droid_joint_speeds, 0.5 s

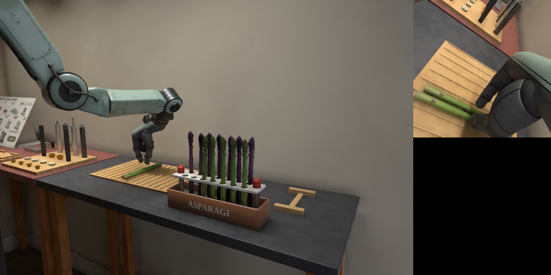R joints 52 24 66 -142 96 82, 481 -314 63, 2 2 -100, 66 75 3, 3, tips 19 40 149, 22 72 151, 8 52 90, -13 48 80. Torso joints 771. Base. Camera -639 -500 354, 98 -5 -18, -5 -100 0

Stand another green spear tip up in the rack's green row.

[0.01, 0.10, -0.29, 0.00, -0.14, -0.12, 0.97, 0.000, 0.000, 0.000, 0.000, 0.000, 0.000, 0.000, 0.000, 0.000, 0.000, 0.000, 0.000, 0.000, 0.000, 0.000, 0.000]
